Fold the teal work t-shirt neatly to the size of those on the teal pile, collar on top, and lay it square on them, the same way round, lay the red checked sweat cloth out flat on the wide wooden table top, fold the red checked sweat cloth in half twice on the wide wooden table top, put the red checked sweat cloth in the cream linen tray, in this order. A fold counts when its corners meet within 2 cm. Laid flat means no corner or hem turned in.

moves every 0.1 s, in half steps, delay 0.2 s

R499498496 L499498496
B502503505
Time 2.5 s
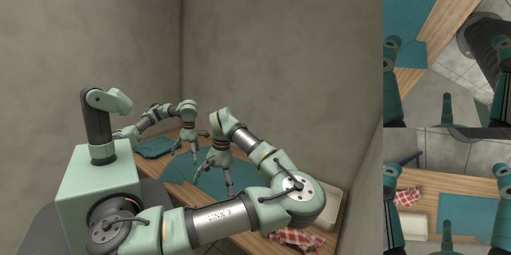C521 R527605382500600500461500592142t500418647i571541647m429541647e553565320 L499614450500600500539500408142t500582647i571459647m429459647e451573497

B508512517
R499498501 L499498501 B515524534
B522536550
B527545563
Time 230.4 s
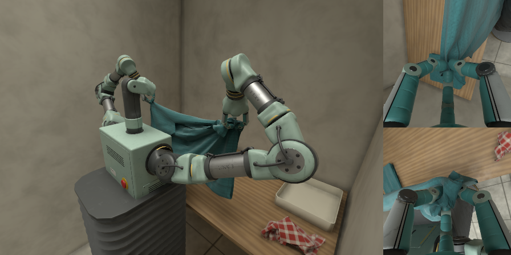C521 R544561411517587546491548413003t500488643i507504642m491503642e559552336 L443561512546587517486526404002t500511644i507495642m492498643e367550528

R551586554499500496500 L555588558504500502500
R555584558 L559584562
R558582561500500494500 L561582564506500500500
R558580561 L561580564
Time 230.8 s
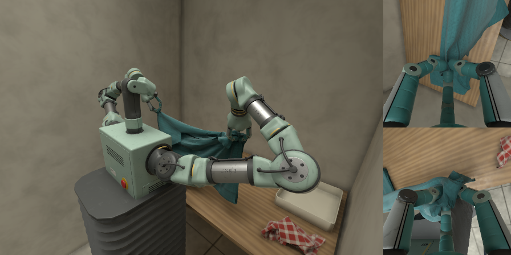C521 R552576419518587545492547412003t500488643i507504642m491503642e562560336 L451578520545587519486528405002t500511644i507495642m492498643e368559532

R559578560500502494500 L562576565506500500500e529522522
R558576561 L562574565
R561576561500502494500 L563574567506498500500
R559576562 L563574567
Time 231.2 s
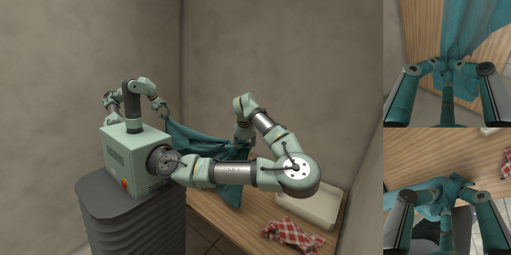C521 R562591430520587544493547412003t500488643i507504642m491503642e566565340 L462591531544587521486529406002t500511644i507495642m492498643e372564536

R559576562500500494500 L565572568506500500500
R558574561 L563572570506500500500
R559574562500500494500 L563572570506500500500
R561572561e520516553 L562572568506498500500
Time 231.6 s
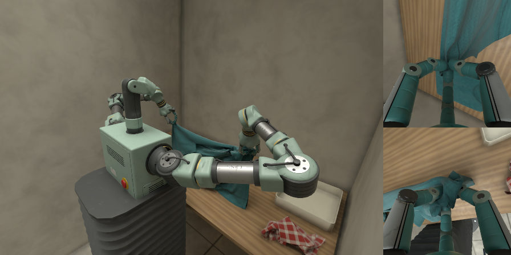C521 R573604440522587544494546412003t500488643i507504642m491503642e570568346 L473604542544587523486531406002t500511644i507495642m492498643e379568540

R561574564500502494500 L563570567506500500500
R561572561500502494500 L565572568506500500500
R559574562 L565572568506500500500
R559574562500500494500 L565574568
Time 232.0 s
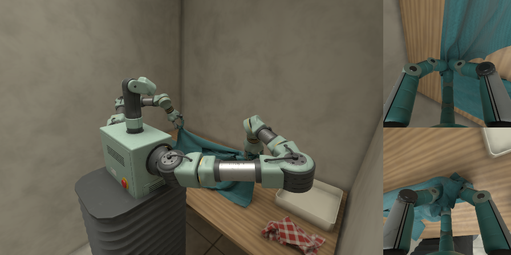C521 R583617451524587544494546411003t500488643i507504642m491503642e573572354 L484617554543587525486534407002t500511644i507495642m492498643e388572543

R561574564500500494500 L565572568506500500500
R561574561 L563574567506500500500
R559576560500500494500 L562574568506498500500
R556578560 L562574565506498500500
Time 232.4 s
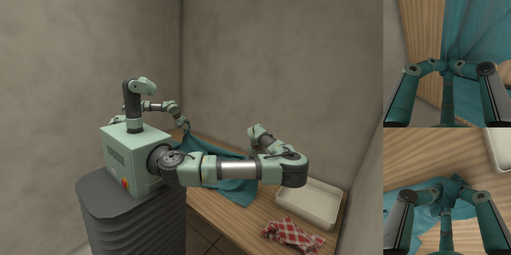C521 R594630461526586543495546411003t500488643i507504642m491503642e577576364 L496630565543587526486535408002t500511644i507495642m492498643e399578546

R556580560500500494500 L562574565506498500500
R555580558500502494500 L561576564506500500500
R554580557 L559580562506500500500
R552582555500502494500e496548583 L558582561506500500500
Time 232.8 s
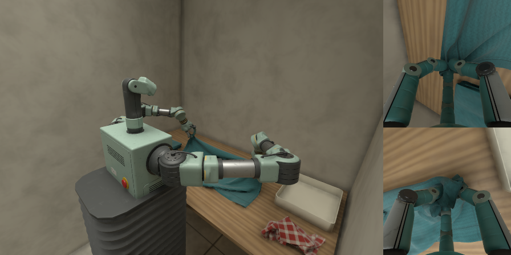C521 R604644472528586543497545411003t500488643i507504642m491503642e579583375 L507643576542586529486537408002t500511644i507495642m492498643e411584547

R550582552499500496500e492546585 L554584557506500500500
R544576546500500494500 L547578549
R537566539 L538568543504500499500
R529550530 L529550530504498499500
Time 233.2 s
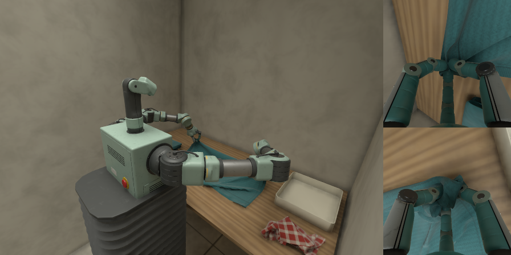C521 R614658481530586542497544410003t500488643i507504642m491503642e579590388 L517658587541586531485539409002t500511644i507495642m492498643e425593546

R521536522500500497500 L521536522
R511518512 L511518512
hold
L499500499
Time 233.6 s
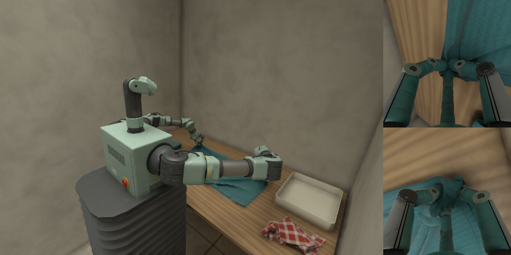C521 R619667486531585542498545411003t500488643i507504642m491503642e577597397 L522667592541585532486541410002t500511644i507495642m492498643e435600543

hold
hold
E500505
E500522
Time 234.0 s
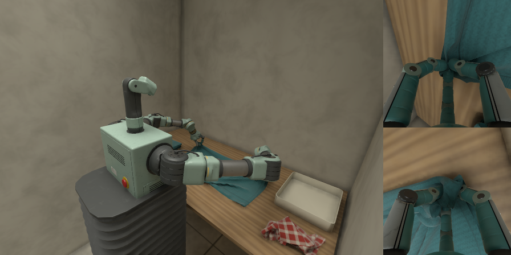C521 R619668487532585542498545411003t500488643i507504642m491503642e577598398 L523668593541585533486541410002t500511644i507495642m492498643e436601543

E500544
E500556
E500547
hold
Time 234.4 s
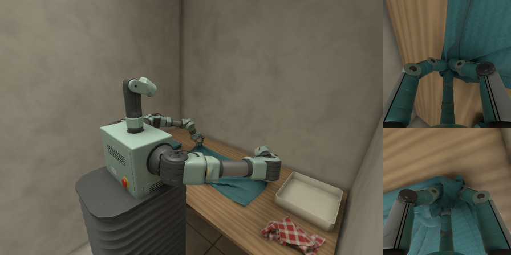C521 R619668487532585542498545411003t500488643i507504642m491503642e577598398 L523668593541585533486541410002t500511644i507495642m492498643e436601543

hold
hold
hold
hold
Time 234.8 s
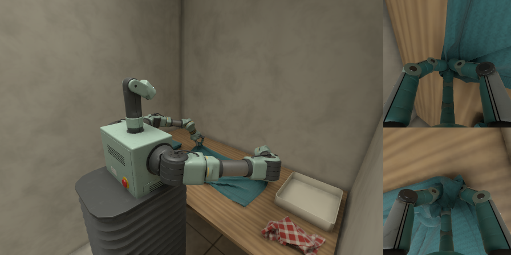C521 R619668487532585542498545411003t500488643i507504642m491503642e577598398 L523668593541585533486541410002t500511644i507495642m492498643e436601543

hold
R501502501 L500502500
R506506506 L501506501
R510514510 L504514504
R514516512 L506516506
R515518513 L507520507
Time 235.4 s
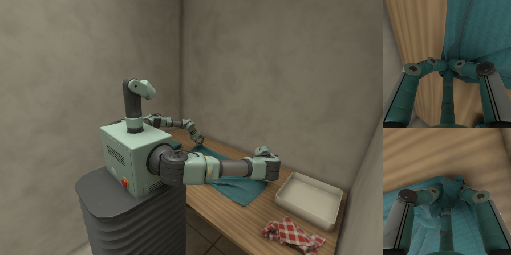C521 R620669487532585542498545411003t500488643i507504642m491503642e576598399 L523669593541585533486541410002t500511644i507495642m492498643e437602542

R517516512 L508520506
R514516512 L506518506
R511512509 L506512503
R507506504 L501506501
